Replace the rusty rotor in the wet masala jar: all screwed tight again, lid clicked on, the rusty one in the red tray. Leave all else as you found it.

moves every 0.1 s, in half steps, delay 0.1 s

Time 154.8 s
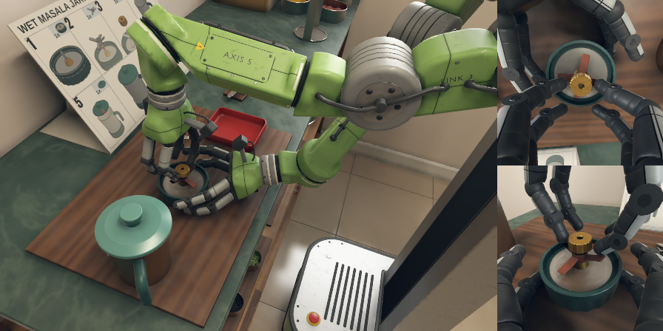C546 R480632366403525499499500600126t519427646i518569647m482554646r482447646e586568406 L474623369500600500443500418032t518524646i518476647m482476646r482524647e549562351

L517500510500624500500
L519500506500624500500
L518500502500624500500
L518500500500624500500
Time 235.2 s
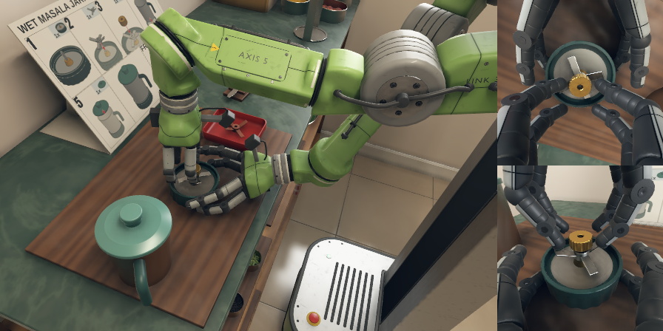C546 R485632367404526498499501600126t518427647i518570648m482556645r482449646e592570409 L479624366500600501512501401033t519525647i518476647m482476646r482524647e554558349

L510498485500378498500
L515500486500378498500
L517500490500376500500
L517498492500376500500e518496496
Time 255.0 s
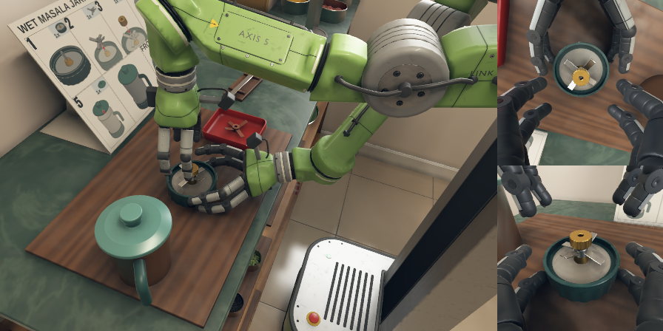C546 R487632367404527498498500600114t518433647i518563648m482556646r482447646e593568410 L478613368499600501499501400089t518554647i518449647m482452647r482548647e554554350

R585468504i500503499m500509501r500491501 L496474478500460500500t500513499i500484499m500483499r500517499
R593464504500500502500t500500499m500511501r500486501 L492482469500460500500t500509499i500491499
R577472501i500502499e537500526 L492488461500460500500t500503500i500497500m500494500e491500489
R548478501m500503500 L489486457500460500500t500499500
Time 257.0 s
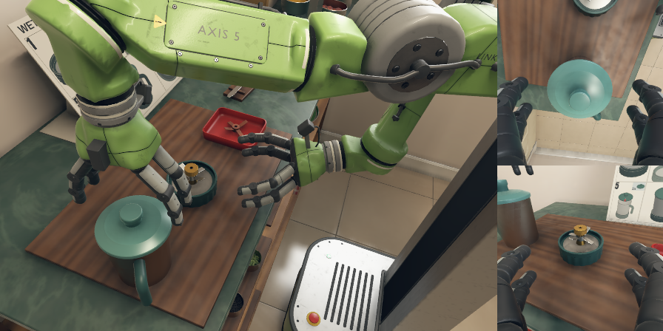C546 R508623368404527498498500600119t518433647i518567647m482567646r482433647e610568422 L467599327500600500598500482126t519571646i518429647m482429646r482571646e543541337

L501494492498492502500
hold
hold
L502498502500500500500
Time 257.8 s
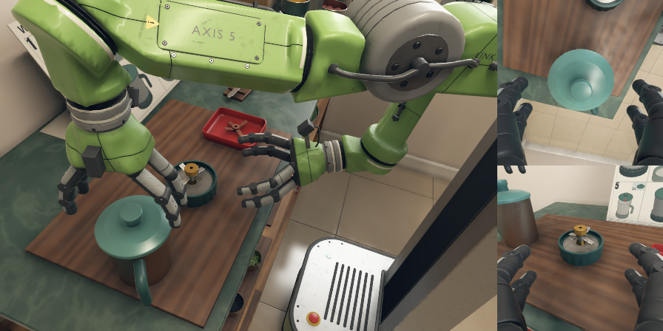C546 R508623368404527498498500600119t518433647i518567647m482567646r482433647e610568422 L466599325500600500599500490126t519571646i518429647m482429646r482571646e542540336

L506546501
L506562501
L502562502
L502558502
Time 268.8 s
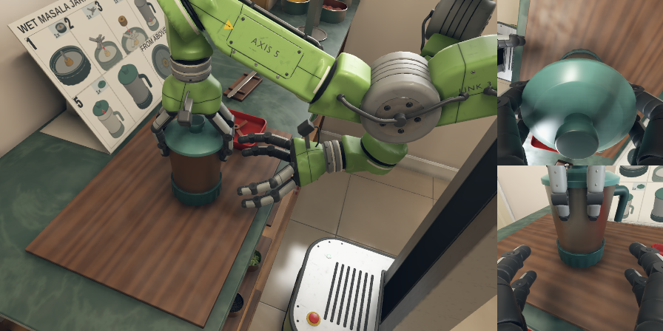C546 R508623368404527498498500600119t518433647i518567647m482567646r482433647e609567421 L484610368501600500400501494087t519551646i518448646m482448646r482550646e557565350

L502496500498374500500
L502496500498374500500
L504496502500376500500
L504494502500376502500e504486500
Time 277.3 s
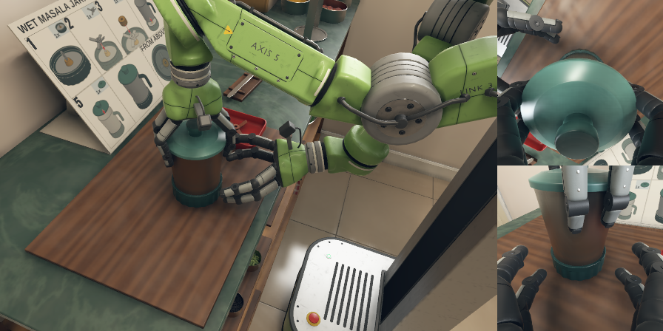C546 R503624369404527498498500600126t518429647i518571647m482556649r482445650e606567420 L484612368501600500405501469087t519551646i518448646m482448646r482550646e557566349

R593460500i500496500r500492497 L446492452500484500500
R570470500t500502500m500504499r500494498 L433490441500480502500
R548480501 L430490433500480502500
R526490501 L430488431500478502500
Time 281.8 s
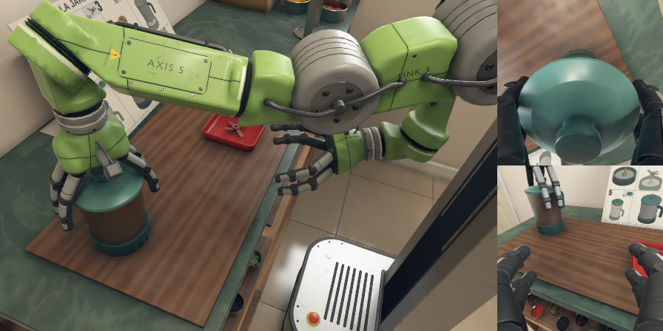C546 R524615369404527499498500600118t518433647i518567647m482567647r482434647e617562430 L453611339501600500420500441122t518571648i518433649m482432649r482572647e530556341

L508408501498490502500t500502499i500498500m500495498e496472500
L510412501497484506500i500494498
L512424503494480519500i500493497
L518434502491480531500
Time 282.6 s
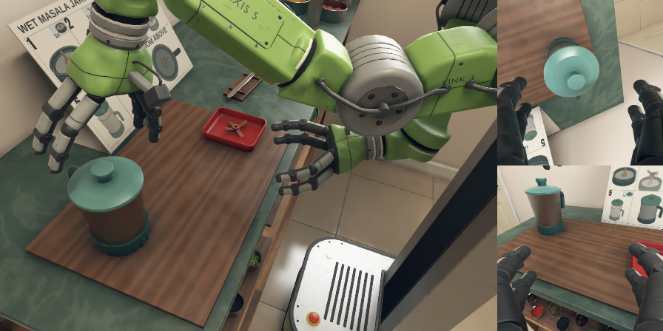C546 R524615369404527499498500600118t518433647i518567647m482567647r482434647e617562430 L458582340467594489440470426126t518573647i518427647m482428647r482573647e544558344

L522466502492490537500
L514478500495492525500
L506488501497496512500
hold
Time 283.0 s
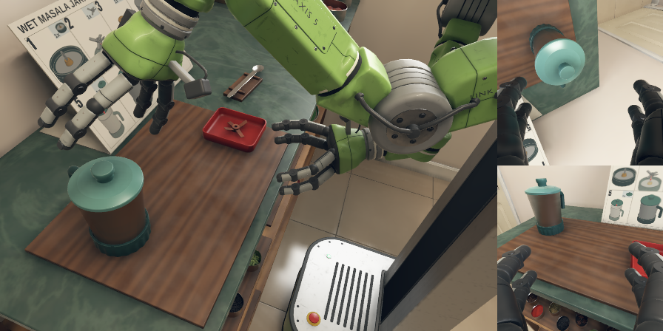C546 R525615369404527499498500600118t518433647i518567647m482567647r482434647e617562430 L461575340447583482454454424126t518573647i518427647m482428647r482573647e557566345

hold
hold
hold
hold
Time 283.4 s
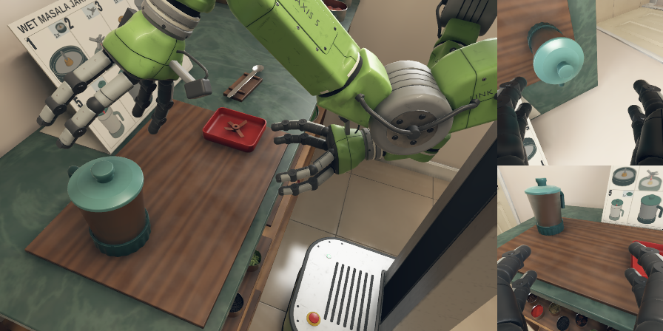C546 R524615369404527499498500600118t518433647i518567647m482567647r482434647e617562430 L460575340447583482454454424126t518573647i518427647m482428647r482573647e558566345

hold
L504498502
hold
hold
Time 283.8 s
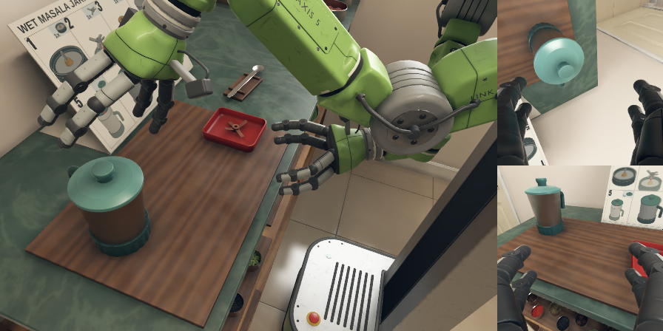C546 R524615369404527499498500600118t518433647i518567647m482567647r482434647e617562430 L461575340447583482454454424126t518573647i518427647m482428647r482573647e558566345

hold
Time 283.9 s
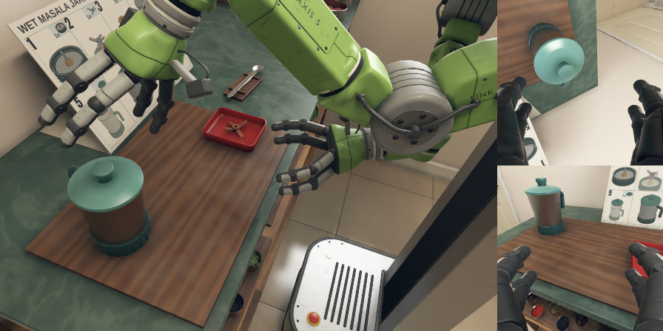C546 R524615369404527499498500600118t518433647i518567647m482567647r482434647e617562430 L461575340447583482454454424126t518573647i518427647m482428647r482573647e558566345

L504498500
done
